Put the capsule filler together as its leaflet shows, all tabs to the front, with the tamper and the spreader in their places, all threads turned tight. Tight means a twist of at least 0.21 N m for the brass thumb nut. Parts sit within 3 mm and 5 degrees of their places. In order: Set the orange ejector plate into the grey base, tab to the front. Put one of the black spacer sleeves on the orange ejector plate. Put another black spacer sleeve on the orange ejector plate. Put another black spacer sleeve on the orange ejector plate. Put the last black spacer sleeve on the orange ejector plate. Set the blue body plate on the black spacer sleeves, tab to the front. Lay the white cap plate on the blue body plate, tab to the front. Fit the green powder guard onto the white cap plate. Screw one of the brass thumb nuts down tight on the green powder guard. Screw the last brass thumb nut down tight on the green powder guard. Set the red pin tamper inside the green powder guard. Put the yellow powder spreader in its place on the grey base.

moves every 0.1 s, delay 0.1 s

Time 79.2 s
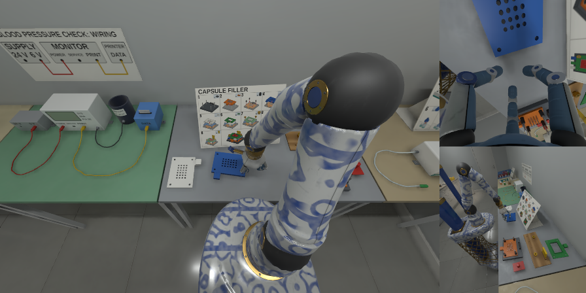C555 R527669343511598518573480565041t500472646i525514647m475514647e532535296 E500555

R437512491498463498500
R441511492499470498500
R448510492500477499500
R464507494500485500500e485507510
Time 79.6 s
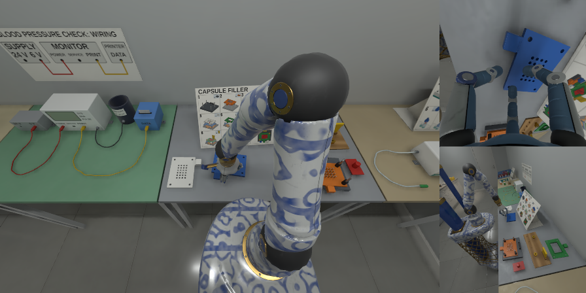C555 R501674339506598520530480593041t500472646i525514647m475514647e522539302 E500555

R478504497500491500500e493505507
R490501499e498502504
Re499500501
hold
